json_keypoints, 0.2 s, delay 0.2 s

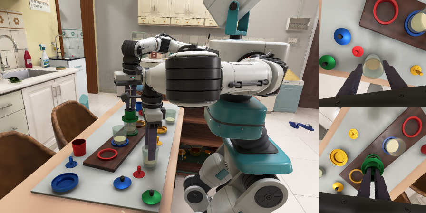R 466 -27 139, 4 -8 -100, 91 42 0, 10. L 354 183 67, 0 0 -100, 26 -97 0, 59. Base. Camera 300 789 439, 4 -95 -32, -100 -6 4
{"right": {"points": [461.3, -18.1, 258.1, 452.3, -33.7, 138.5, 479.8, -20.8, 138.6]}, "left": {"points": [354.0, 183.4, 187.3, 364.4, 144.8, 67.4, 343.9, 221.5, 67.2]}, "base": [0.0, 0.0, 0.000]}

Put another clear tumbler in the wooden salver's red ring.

{"right": {"points": [461.6, -17.4, 256.8, 445.4, -37.0, 137.3, 486.6, -17.7, 137.3]}, "left": {"points": [354.1, 183.3, 187.3, 363.7, 147.7, 67.4, 344.8, 218.4, 67.2]}}
